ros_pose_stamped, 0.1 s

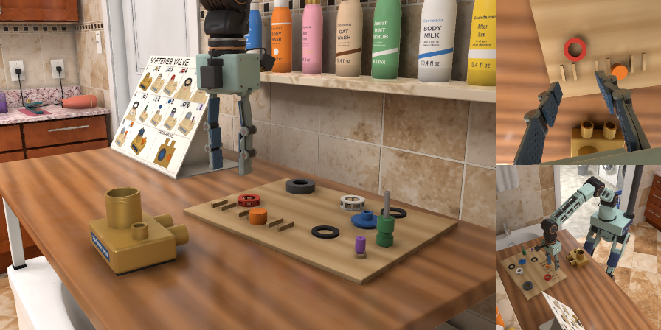R 650 -23 101, -1 0 -100, -17 -99 0, 57. Base. Camera -39 -463 302, 83 49 -25, 50 -86 -2
pose: {position: {x: 0.6496, y: -0.0226, z: 0.1007}, orientation: {x: 0.996, y: -0.084, z: -0.004, w: 0.000}}
gripper: {position: 0.0567}
base: {forward: 0.0000, left: 0.0000, turn_left: 0.000}

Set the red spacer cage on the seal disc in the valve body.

pose: {position: {x: 0.6819, y: -0.0323, z: 0.0767}, orientation: {x: 0.995, y: -0.096, z: 0.003, w: 0.000}}
base: {forward: -0.0002, left: 0.0000, turn_left: 0.000}
